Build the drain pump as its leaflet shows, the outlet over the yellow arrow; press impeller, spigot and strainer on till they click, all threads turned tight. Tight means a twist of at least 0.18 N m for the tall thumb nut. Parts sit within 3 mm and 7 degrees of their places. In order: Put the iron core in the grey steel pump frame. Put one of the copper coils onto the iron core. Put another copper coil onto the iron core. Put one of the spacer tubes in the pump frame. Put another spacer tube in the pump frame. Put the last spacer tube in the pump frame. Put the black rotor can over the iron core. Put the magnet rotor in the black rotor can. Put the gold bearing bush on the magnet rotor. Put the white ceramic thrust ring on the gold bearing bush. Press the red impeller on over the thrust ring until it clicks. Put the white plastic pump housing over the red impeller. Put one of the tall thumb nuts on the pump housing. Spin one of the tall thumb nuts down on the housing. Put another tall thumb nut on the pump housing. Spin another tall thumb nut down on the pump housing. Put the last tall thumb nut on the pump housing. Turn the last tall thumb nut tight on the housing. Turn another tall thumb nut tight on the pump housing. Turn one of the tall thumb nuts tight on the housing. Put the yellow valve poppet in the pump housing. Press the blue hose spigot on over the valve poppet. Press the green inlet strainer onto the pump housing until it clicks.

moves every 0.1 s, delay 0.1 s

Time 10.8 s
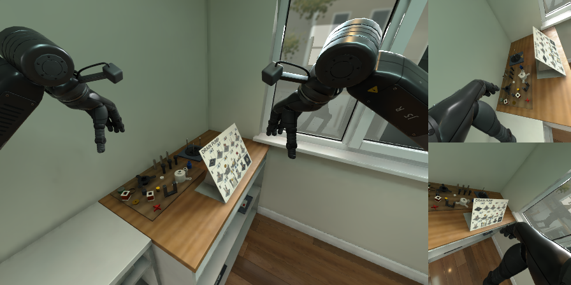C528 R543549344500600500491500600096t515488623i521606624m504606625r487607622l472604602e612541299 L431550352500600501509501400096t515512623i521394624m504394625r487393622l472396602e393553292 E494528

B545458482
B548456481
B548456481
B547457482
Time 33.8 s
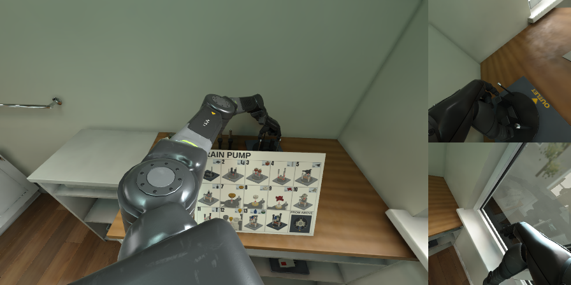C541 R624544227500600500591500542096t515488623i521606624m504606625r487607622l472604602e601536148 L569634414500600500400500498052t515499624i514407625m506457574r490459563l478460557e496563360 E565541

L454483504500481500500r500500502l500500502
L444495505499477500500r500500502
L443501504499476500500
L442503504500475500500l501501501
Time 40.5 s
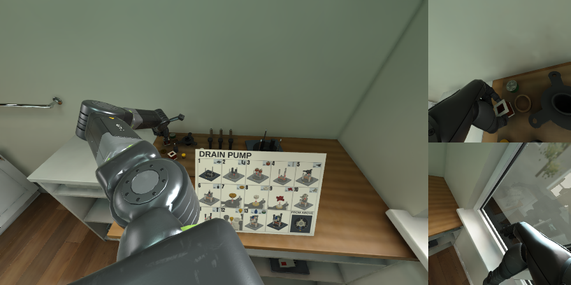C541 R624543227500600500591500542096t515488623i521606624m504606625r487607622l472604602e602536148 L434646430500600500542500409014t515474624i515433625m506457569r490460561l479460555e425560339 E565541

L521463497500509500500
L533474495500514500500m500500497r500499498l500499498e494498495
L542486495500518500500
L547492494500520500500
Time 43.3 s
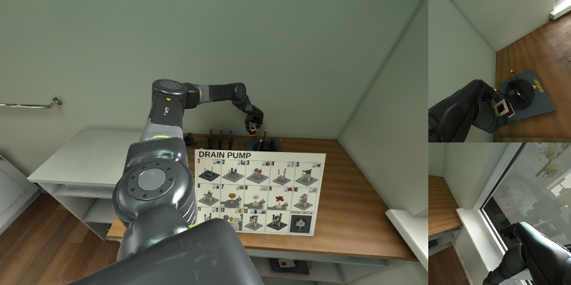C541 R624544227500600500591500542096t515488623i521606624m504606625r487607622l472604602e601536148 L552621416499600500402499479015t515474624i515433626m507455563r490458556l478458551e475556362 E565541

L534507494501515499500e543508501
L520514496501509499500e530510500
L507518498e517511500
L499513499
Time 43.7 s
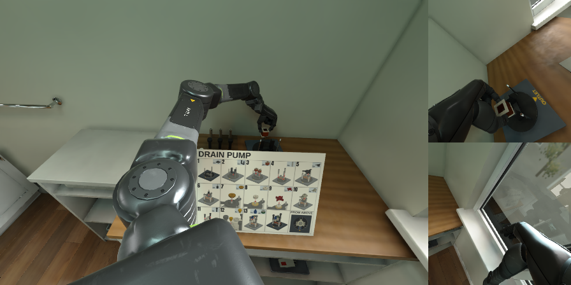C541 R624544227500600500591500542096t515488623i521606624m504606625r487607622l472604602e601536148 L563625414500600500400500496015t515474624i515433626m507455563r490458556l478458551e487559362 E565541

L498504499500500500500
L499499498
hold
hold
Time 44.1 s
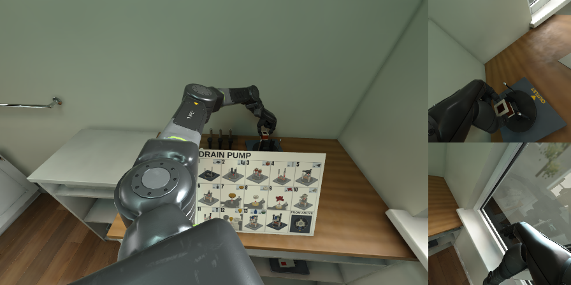C541 R624543227500600500591500542096t515488623i521606624m504606625r487607622l472604602e601536148 L563627414500600500400500496015t515474624i515433626m507455563r490458556l478458551e488560362 E565541

hold
hold
L498497499
hold
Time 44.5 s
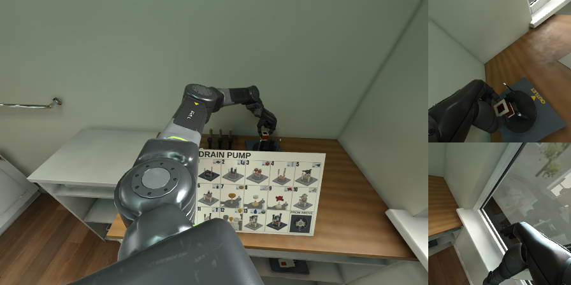C541 R624544227500600500591500542096t515488623i521606624m504606625r487607622l472604602e601536148 L563627414500600500400500496015t515474624i515433626m507455563r490458556l478458551e488560362 E565541

hold
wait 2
L499500498
L499502498500501499500t500483495i503518494r500499499
L499503498
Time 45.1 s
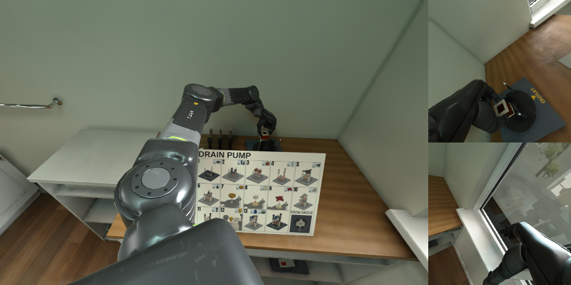C541 R624544227500600500591500542096t515488623i521606624m504606625r487607622l472604602e601536148 L563628414500600500400500496015t515474624i515433626m507455563r490458556l478458551e487560362 E565541

L499503499
L499504499
L499504498
L500503498
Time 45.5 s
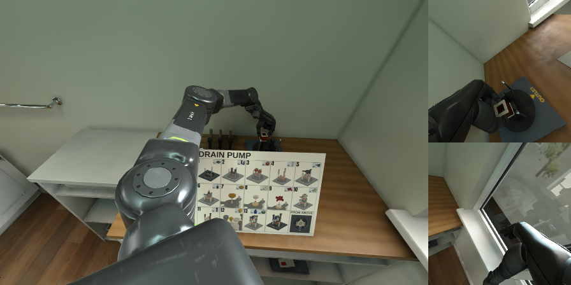C541 R624544227500600500591500542096t515488623i521606624m504606625r487607622l472604602e601536148 L563630414501600500400501497015t514474624i515434625m507455563r490457556l478458551e488561362 E565541

L500503498
L500503499
L500503498
hold
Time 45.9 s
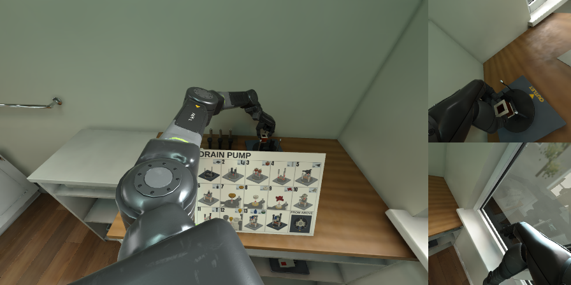C541 R624544227500600500591500542096t515488623i521606624m504606625r487607622l472604602e601536148 L563632414501600500400501497015t514474624i515434625m507455563r490457556l478458551e489562361 E565541

L499499499
hold
Lt503482495i503517495
hold
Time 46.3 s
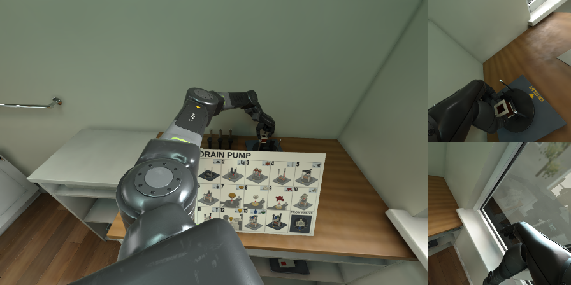C541 R624544227500600500591500542096t515488623i521606624m504606625r487607622l472604602e601536148 L563632414501600500400501497015t514474624i515434625m507455563r490457556l478458551e489562361 E565541

L499506498
L499520498
L500528499
L500524499
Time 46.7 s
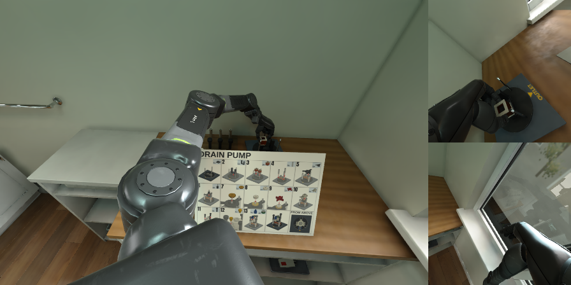C541 R624544227500600500591500542096t515488623i521606624m504606625r487607622l472604602e601536148 L563639414501600500400501497015t515474624i515434625m507455563r490457556l478458551e491566361 E565541

L500516499
L499510498
L499505498
hold
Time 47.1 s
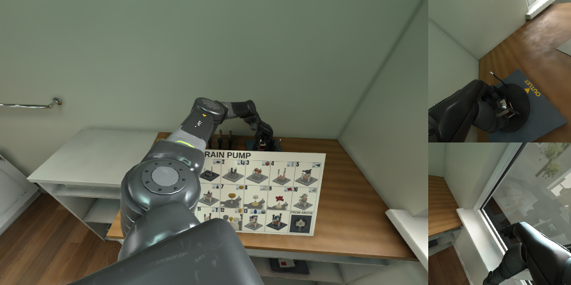C541 R624544227500600500591500542096t515488623i521606624m504606625r487607622l472604602e601536148 L563644414501600500400501497015t515474624i515434625m507455563r490457556l478458551e493570360 E565541

L499500499
hold
hold
L499498499
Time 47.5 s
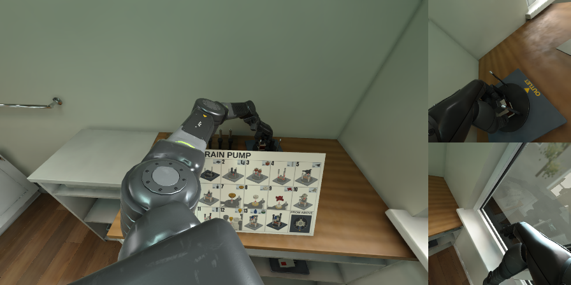C541 R624544227500600500591500542096t515488623i521606624m504606625r487607622l472604602e601536148 L563645414501600500400501497015t515474624i515434625m507455563r490457556l478458551e493570360 E565541

hold
hold
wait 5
Lt502483496i502517495
Lt501492498i501508498
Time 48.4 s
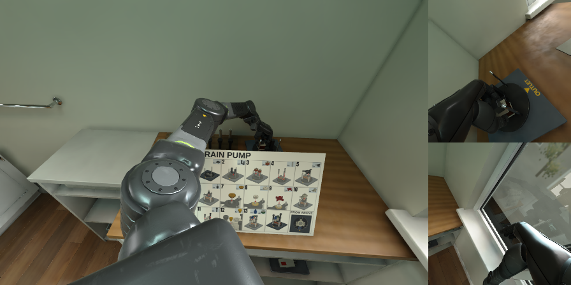C541 R624544227500600500591500542096t515488623i521606624m504606625r487607622l472604602e601536148 L563644414501600500400501497015t515474624i515434625m507455563r490457556l478458551e493570360 E565541

Lt500501500i501500500
Li500499500
Lt500502500i500499500
Lt500502500i500498500
Lt500503500i500497500
Lt500503500i500495500m500501505r500501502l501502502
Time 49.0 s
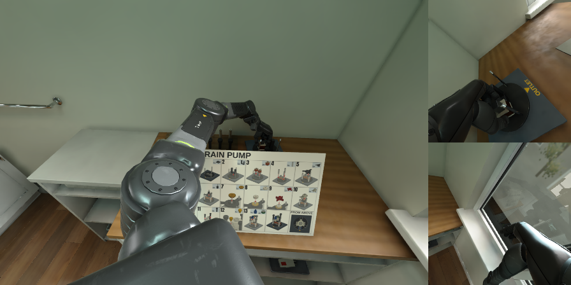C541 R624544227500600500591500542096t515488623i521606624m504606625r487607622l472604602e601536148 L562644414501600500400501497020t515477624i515430626m507455563r490457556l478458551e493570360 E565541

Lm500501506r500502506l500502505
Li500498500r500501505l500501504
Lm500502506r500501503l500501503
L500489498m500502507r500502503l500500502
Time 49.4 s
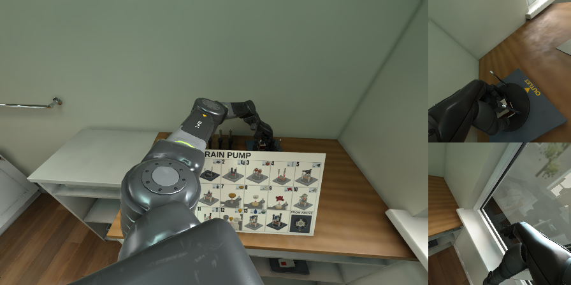C541 R624544227500600500591500542096t515488623i521606624m504606625r487607622l472604602e601536148 L563644415501600500400501497023t515479624i515426626m507457568r490459561l478460555e493570360 E565541

L500473498m500501507r500502504
L495459498500498500500m499498505r500501503l500500502
L486456497500495500500m500498501r500500502
L471466496500490500500r500499501l501500502
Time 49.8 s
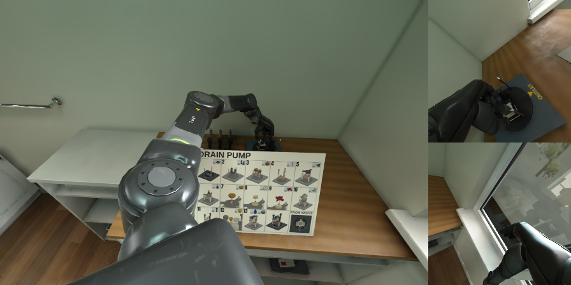C541 R624544227500600500591500542096t515488623i521606624m504606625r487607622l472604602e601536148 L561634414501600500400501495023t515479624i515426626m506457575r490461564l478461557e488565361 E565541

L457484494499484500500m500500499r500499501
L449497493499481500500r500499501
L446503492500480500500l500500501
L446503492500480500500
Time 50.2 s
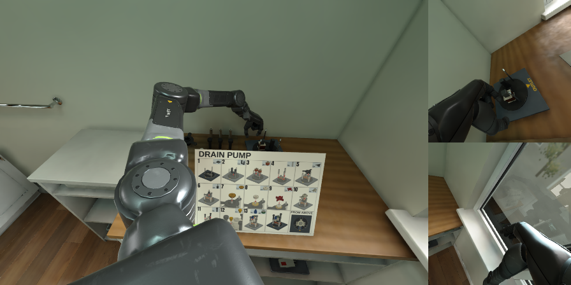C541 R624543227500600500591500542096t515488623i521606624m504606625r487607622l472604602e601536148 L545628413501600500403501474023t515479624i515426626m506456574r490460566l479461559e468558361 E565541

L445504492500479501500
L446503492500479501500
Re500500500 L446503492500480500500e455499478
L446503493499480500500
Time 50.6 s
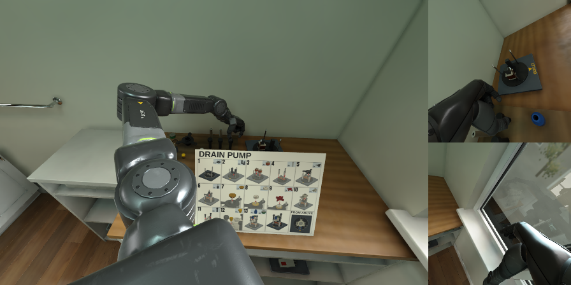C541 R624544227500600500591500542096t515488623i521606624m504606625r487607622l472604602e601536148 L521630410500600501416500445023t515479624i515426626m506456574r490460566l479461559e442555353 E565541

L446504493499480500500
L444505493500484501500
L444504493e466496473
L443504493e468500472
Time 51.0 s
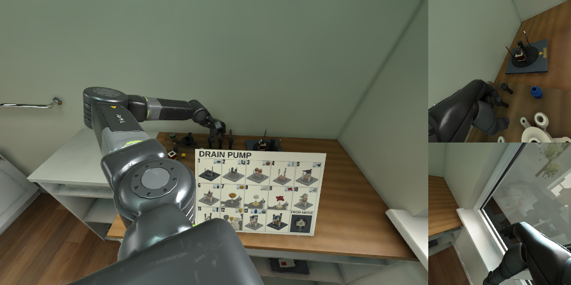C541 R624543227500600500591500542096t515488623i521606624m504606625r487607622l472604602e601536148 L499632407500600501430500429023t515479624i515426626m506456574r490460566l479461559e428554343 E565541

L443504492
L442504493
L442504493
L443504493
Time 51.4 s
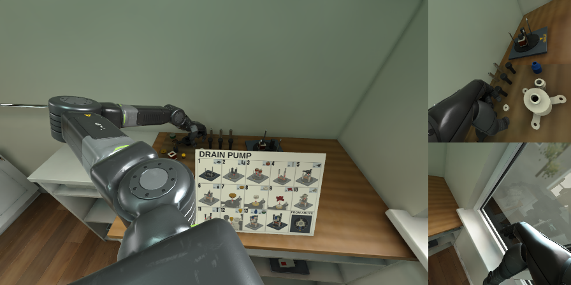C541 R624544227500600500591500542096t515488623i521606624m504606625r487607622l472604602e601536148 L476635405500600500429500429023t515479624i515426626m506456574r490460566l479461559e417555331 E565541

L443505493e479518468
L444504493
L446504493
L459509495
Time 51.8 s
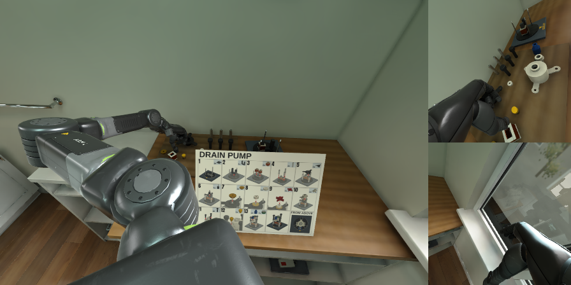C541 R624544227500600500591500542096t515488623i521606624m504606625r487607622l472604602e602536148 L456637403500600500429500429023t515479624i515426626m506456574r490460566l479461559e411561322 E565541

L475517497
L490517499
hold
L501501499
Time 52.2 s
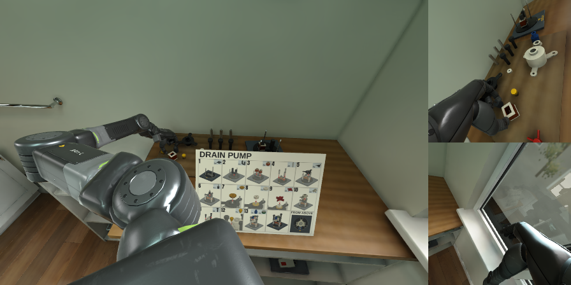C541 R624544227500600500591500542096t515488623i521606624m504606625r487607622l472604602e602536148 L447643402500600500429500429023t515479624i515426626m506457574r490460566l479461559e409567317 E565541

hold
L501498499500499500500
hold
L501499500
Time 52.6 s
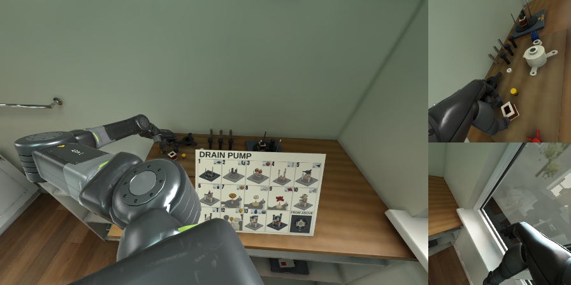C541 R624544227500600500591500542096t515488623i521606624m504606625r487607622l472604602e602536148 L447643402500600500430500429023t515479624i515426626m506457574r490460566l479461559e409567317 E565541

hold
hold
L502499500
L503499501
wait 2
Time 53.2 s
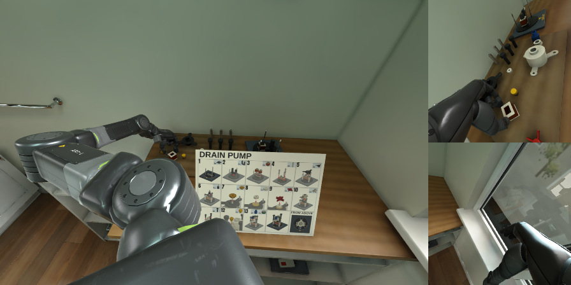C541 R624544227500600500591500542096t515488623i521606624m504606625r487607622l472604602e602536148 L447643402500600500430500429023t515479624i515426626m506457574r490460566l479461559e409567317 E565541

hold
L501507499t500503500i499497500
L501515499500501500500t500504500
L501519499i500497500
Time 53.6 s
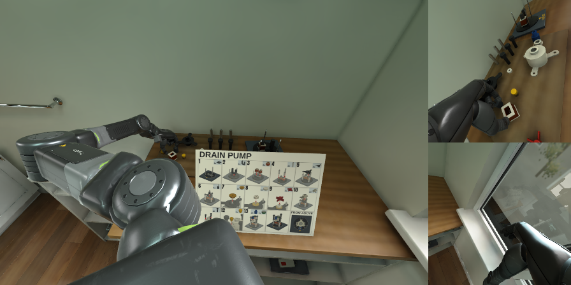C541 R624544227500600500591500542096t515488623i521606624m504606625r487607622l472604602e602536148 L447644402500600500430500429024t515480624i515426626m506457574r490460566l479461559e409567317 E565541

L502516500
L501509500
hold
L501499499
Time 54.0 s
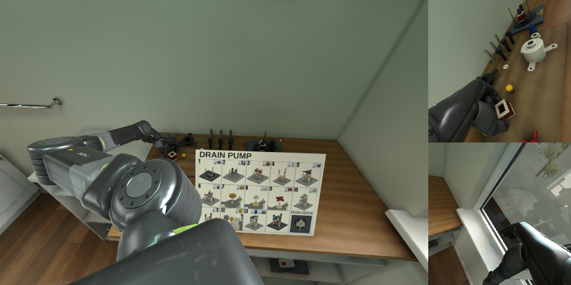C541 R624544227500600500591500542096t515488623i521606624m504606625r487607622l472604602e602536148 L447651402500600500429500429028t515483624i515423626m506457574r490460566l479461559e411572318 E565541

hold
hold
Lt501494500i500506500
hold
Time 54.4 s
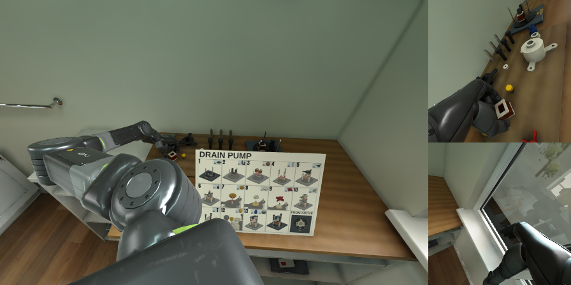C541 R624544227500600500591500542096t515488623i521606624m504606625r487607622l472604602e602536148 L447651402500600500429500429027t515482624i515424626m506457574r490460566l479461559e411572318 E565541

Lt500495500i500506500
Lt500496500i500506500
Lt500496500i500506500
Li500506500
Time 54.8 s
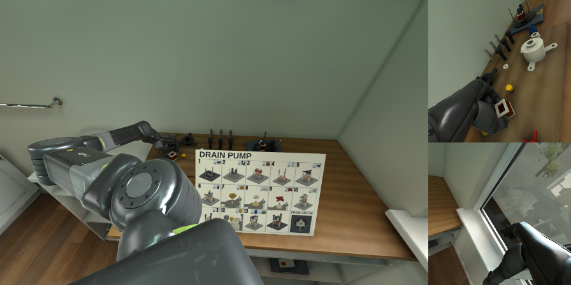C541 R624544227500600500591500542096t515488623i521606624m504606625r487607622l472604602e602536148 L447651402500600500429500429018t515476625i515431626m506457574r490460566l479461559e411572318 E565541

Li500505499
Lt500491498i501511497m500500498r500500498l500500498
Lt501484496i502517495m500500497r500500497
Lt501482495i502517494m500500497l501500497
Lt501481495i502518495m500500497r500500497
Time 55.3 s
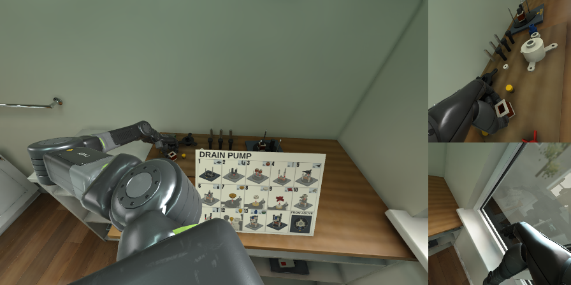C541 R624544227500600500591500542096t515488623i521606624m504606625r487607622l472604602e602536148 L447651402500600500429500429016t515476624i515433626m506456572r490460564l478461558e411572318 E565541

Lm500500497r500500497l501499498
L502489500i503518495m500500497l501500498
L502472500m500500497r500500497l500500498
L512463501500498501500
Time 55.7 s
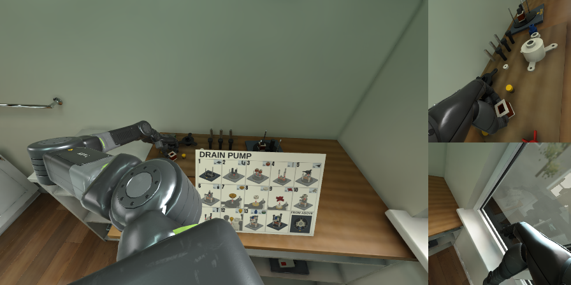C541 R624544227500600500591500542096t515488623i521606624m504606625r487607622l472604602e602536148 L447649402500600500429500429016t515475624i515433626m506456568r491460561l479460555e410569318 E565541

L530465502500495501500m500500497r500500497l500500498
L547475504500492500500
L556483506500490500500m500500497r499499498l500499498
L559488506500490500500
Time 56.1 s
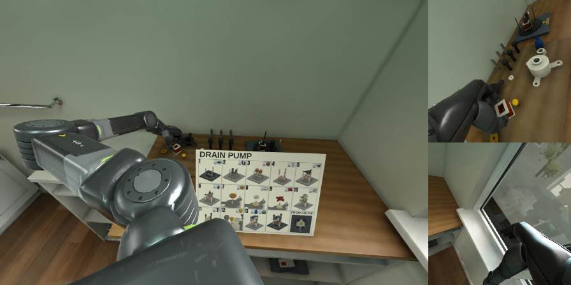C541 R624544227500600500591500542096t515488623i521606624m504606625r487607622l472604602e602536149 L459637403499600500435500424016t515475624i515433626m506456565r491460558l479460553e412555325 E565541

L560489505500490499500e523479531
L559489504500489499500t502482495m500499499r500499499l500499499e522494527
L558489504500489499500e521506525
L558488505500489500500e524511527
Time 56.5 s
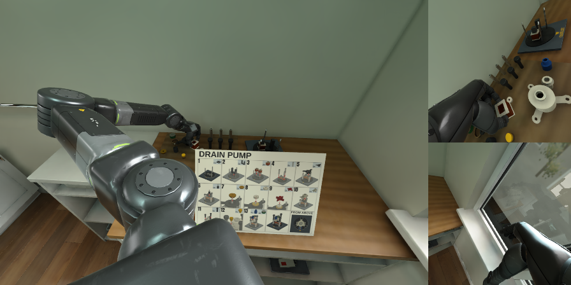C541 R624543227500600500591500542096t515488623i521606624m504606625r487607622l472604602e601536148 L479633405500600500444500417016t515475624i515433626m506456564r490459557l478459552e419549333 E565541

L559488506500489500500r500498499
L559489506500489500500
L558489506500489500500
L557488506501489500500
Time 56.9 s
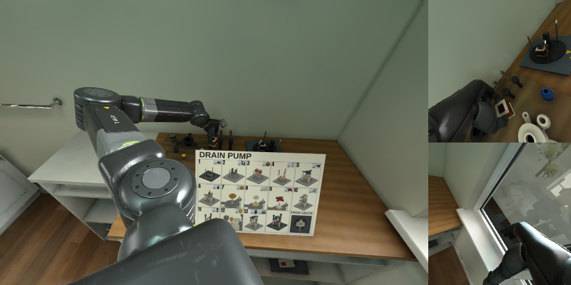C541 R624544227500600500591500542096t515488623i521606624m504606625r487607622l472604602e601536148 L505629408500600499459499409016t515475624i515433626m506455563r490457556l478458551e434554347 E565541

L557489505501489500500
L557489504500489500500
L558489505500489500500
L558488505500490500500
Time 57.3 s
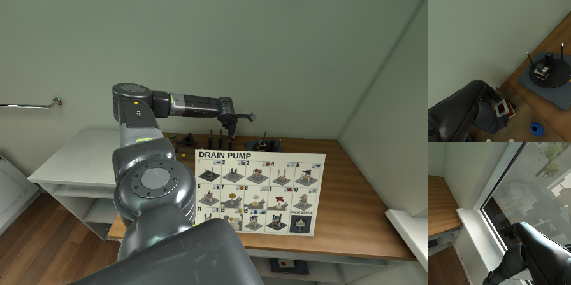C541 R624544227500600500591500542096t515488623i521606624m504606625r487607622l472604602e601536148 L527625410500600500473500404016t515475624i515433626m506455563r490457556l478458551e453556357 E565541

L557489504501490500500
L556489504500490500500
L556489504500489500500
L557488505500489500500
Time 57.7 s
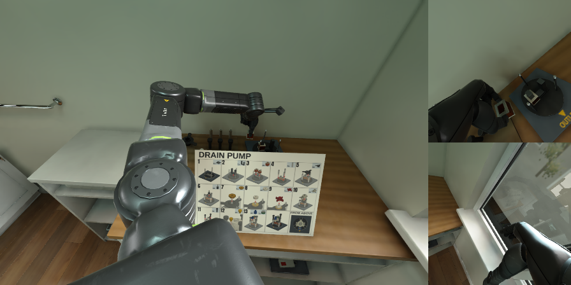C541 R624544227500600500591500542096t515488623i521606624m504606625r487607622l472604602e601536148 L549621412500600499487499401016t515475624i515433626m506455563r490457556l478458551e475557362 E565541

L557488504501490500500e569499499
L551495504501491500500
L541506503501492500500
L527518501501495500500
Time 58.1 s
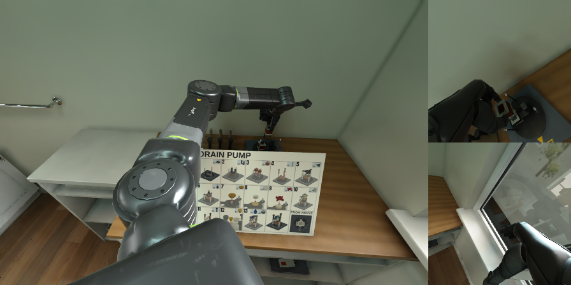C541 R624544227500600500591500542096t515488623i521606624m504606625r487607622l472604602e601535148 L569618414500600499499499400016t515475624i515433626m506455563r490457556l478458551e495556361 E565541

L512524500501498500500
L501519500
L498509500
hold
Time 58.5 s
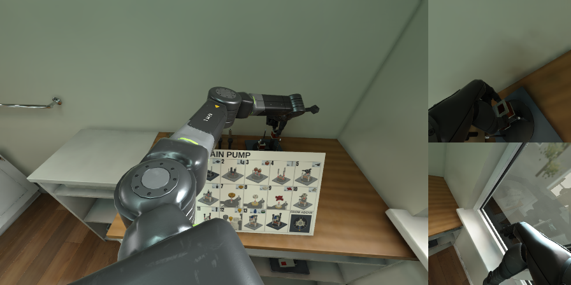C541 R624543227500600500591500542096t515488623i521606624m504606625r487607622l472604602e600535148 L576626415499600499504499400016t515475624i515433626m506455563r490457556l478458551e505561358 E565541

hold
hold
hold
hold
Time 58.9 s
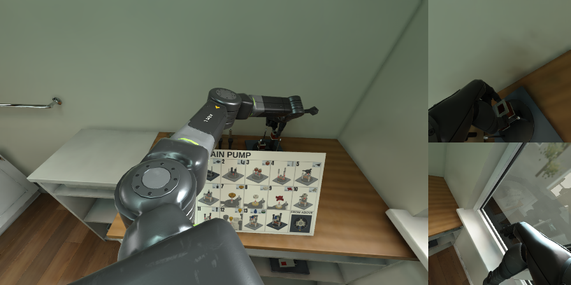C541 R624543227500600500591500542096t515488623i521606624m504606625r487607622l472604602e601535148 L576627415500600500504500400016t515475624i515433626m506455563r490457556l478458551e505561358 E565541

L498498498
hold
L498497498
hold
